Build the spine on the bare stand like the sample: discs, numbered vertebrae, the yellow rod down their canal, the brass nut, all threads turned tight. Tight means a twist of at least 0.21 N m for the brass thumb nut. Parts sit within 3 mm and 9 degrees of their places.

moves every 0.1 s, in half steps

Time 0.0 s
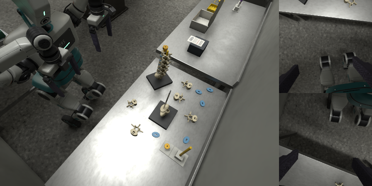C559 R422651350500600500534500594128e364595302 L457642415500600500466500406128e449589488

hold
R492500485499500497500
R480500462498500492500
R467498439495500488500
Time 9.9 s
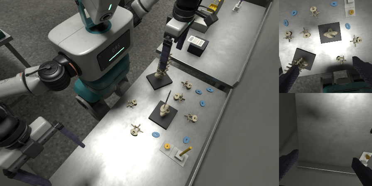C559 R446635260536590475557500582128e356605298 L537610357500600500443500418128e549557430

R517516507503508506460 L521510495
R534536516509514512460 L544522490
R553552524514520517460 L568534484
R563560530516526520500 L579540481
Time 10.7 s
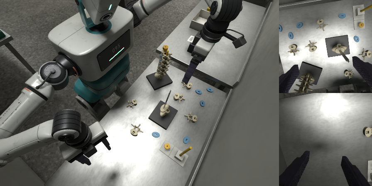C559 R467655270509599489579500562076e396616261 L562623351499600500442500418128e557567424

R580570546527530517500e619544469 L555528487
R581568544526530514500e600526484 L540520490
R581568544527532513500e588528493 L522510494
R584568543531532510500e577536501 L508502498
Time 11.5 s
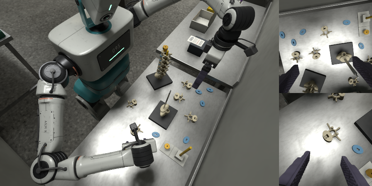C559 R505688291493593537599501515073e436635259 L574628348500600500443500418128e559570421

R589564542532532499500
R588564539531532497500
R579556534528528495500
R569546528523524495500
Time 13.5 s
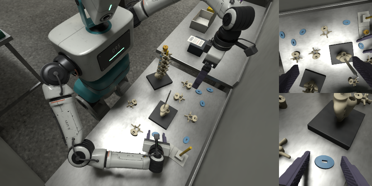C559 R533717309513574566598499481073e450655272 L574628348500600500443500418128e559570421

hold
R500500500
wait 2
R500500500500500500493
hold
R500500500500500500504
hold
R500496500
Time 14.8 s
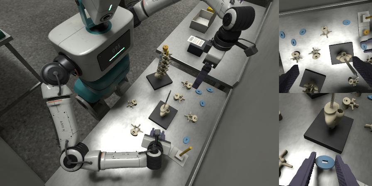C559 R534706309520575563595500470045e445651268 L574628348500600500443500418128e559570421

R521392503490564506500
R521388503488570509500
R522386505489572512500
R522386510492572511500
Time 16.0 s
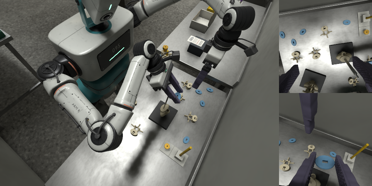C559 R549639327560576477465499406045e480611277 L574628348500600500443500418128e559570421

R497504555499544493500e561426581
R495512543502534496500e542454566 L500500500
R495510522501518498500e521478537
hold
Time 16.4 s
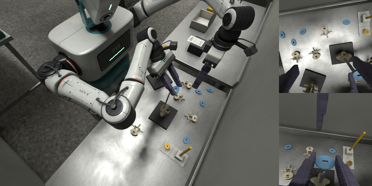C559 R549640337555574461442500418045e490600291 L574628348500600500443500418128e559570421

R500500500502500501500
hold
R500500500
R497500501
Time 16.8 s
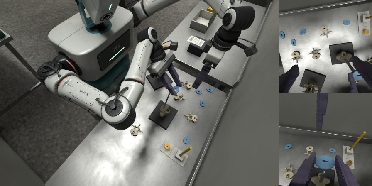C559 R549640337555574461442500418045e490600291 L574628348500600500443500418128e559570421

R485504508e499490502
R474510515e498472508
R480512512e498474508
R493512505e498484504
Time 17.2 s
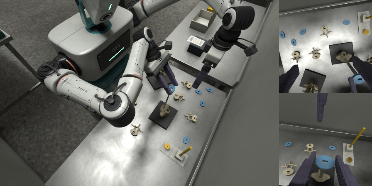C559 R545642339555574461442500418045e490596292 L574628348500600500443500418128e559570421

R500516500e497490501
R500520500e497492501
R500524500e496486500
R500528500e496482503
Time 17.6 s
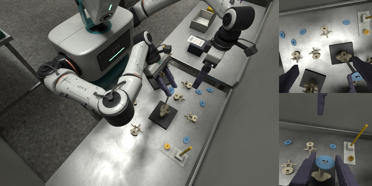C559 R545647339555574461442500418045e489593292 L574628348500600500443500418128e559570421

R500532500e497480505
R500540500e500484509
R500560500e506508506
R500576500e513534505
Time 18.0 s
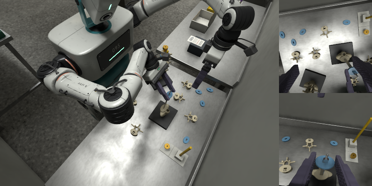C559 R545658339555574461442500418045e489591294 L574628348500600500443500418128e559570421

R500584500e515544506
R500584500e514544508
R500584500
R500584500
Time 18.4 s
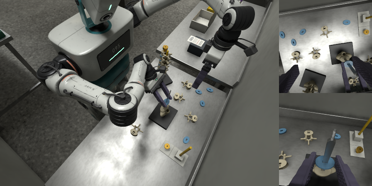C559 R545675339555574461442500418045e493601295 L574628348500600500443500418128e559570421

R500584500
R499580502
R499554502
R500526500
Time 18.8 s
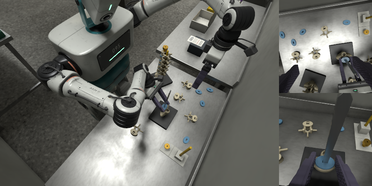C559 R545692339555574461442500418045e495611297 L574628348500600500443500418128e559570421

R500510500
hold
hold
R498500499502500501516
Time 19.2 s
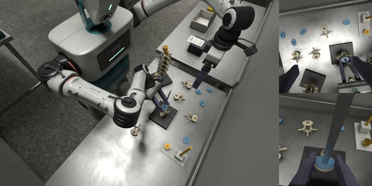C559 R545692339555574461442500418045e495612298 L574628348500600500443500418128e559570421

hold
R500500500
hold
hold
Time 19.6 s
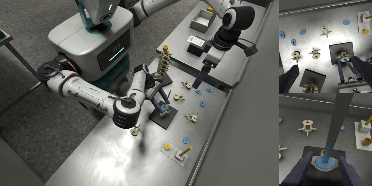C559 R544692339555574462442500418061e494612297 L574628348500600500443500418128e559570421

hold
R493490505 L501514503501498503460
R478470515e504478509 L500536509503496506460
R467450514502488505500e490458485 L501562519507496508460
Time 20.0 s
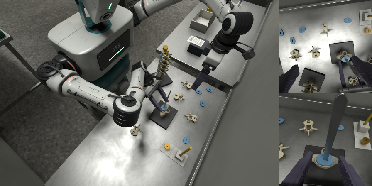C559 R542689341555574462443501418061e495610298 L574632349498600501444500417128e560571421

R458434502506466515500 L500582525508494511500
R454428480508448523500 L502592526508492514466
R458428459508438527500e382420379 L500590525508492514500e523538503
R461434449507436529500e363426391 L499592527508492514500e520538502
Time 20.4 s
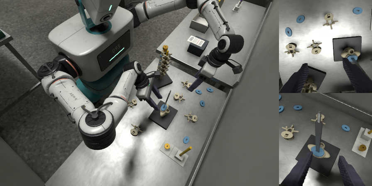C559 R532672335551586489481498402061e478595278 L574654355486599508449500414081e565581423

R464436449504440527500e368448417 L502588526508492514500e518542501
R467440448502442526500e386474442 L503586524508492514500e517544498
R470440443497442526500 L503584524506492515500e514544499
R465438438495440527500 L501586523506492515500
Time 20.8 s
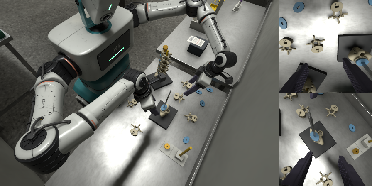C559 R524659323533594508525499403061e452587264 L574673361475596513454500411081e569591422

R463436434490436527500e453482490 L500590525507492513500
R460430428485430528500 L502596526508490515500
R455426419480426528500 L501596528508490515500
R456426413477426526500 L501588523506492515500
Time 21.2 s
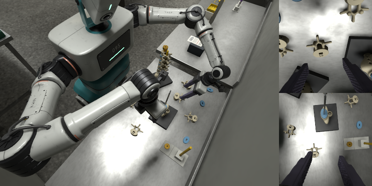C559 R515643307509599509571499430061e444584263 L574694367462591516461500408081e571604420

R455430407473426524500e502488505 L501574519505494512500e500548487
R455438403469426520500e489478508 L500556516504496509500e499536486
R458452397469430515500e470466509 L500540512502496505500
R462472402470438509500e461478501 L502520505
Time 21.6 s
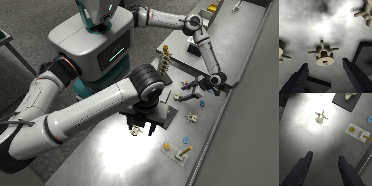C559 R507631288498600492596500471061e440579264 L574705370456588517464500407081e571614418

R467492414474446506500e454488497
R474502431477458504500e456492497
R483502452484470500500e468500496
R493502476493486501500
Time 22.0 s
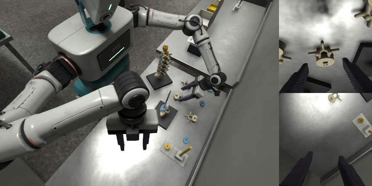C559 R500630273502597476600500506061e431578263 L575706370456588516464500407081e571614418

hold
R500500500499500502500
hold
L496506503500502500500
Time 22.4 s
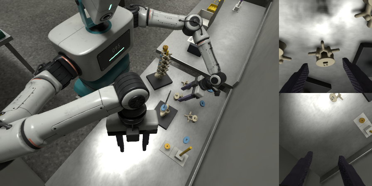C559 R500630272501597476600501506061e430578263 L575706370456588517464500407081e571614418

L485530506500506500500
L476550510502508501500
L479546509
L488530505500502500466
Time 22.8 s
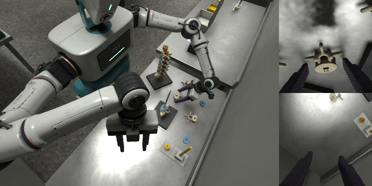C559 R500630272501597475600501506061e431578263 L571715372457588519460500408081e571618417

L494514503
L496506500
hold
L500500500
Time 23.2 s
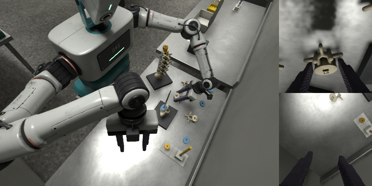C559 R500630272501597475600501506061e431578263 L570716372457588519460500408053e571619418

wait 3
L500500500500500500494
hold
hold
L500472500
L499440497e504460514
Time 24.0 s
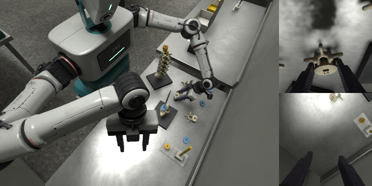C559 R501630272501597476600501506061e431578263 L570714372457588519460500408052e571618418

R500500500e500500500 L493418483498502499500e503448504
L484406466500504500500e498446492
L477398454500506500500
L475398445500506500500
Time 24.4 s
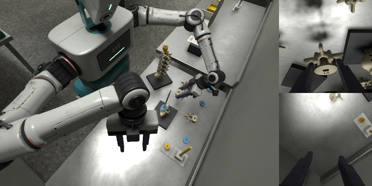C559 R501630272501597475600501506061e431578263 L567694365458589519457500409052e571606418

L472400442501506498500
L472400439500508500500e480450453
L471400441500508500500
L471398441500508500500
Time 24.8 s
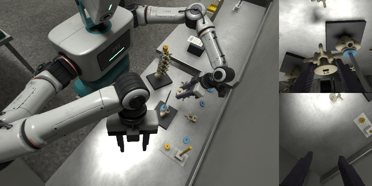C559 R501630272501597475600501506061e431578263 L561671352460589522453500412052e567595408

L471400441501510503500
L471402445501510503500
L469412453501510503500e462468445
L471424461502508501500
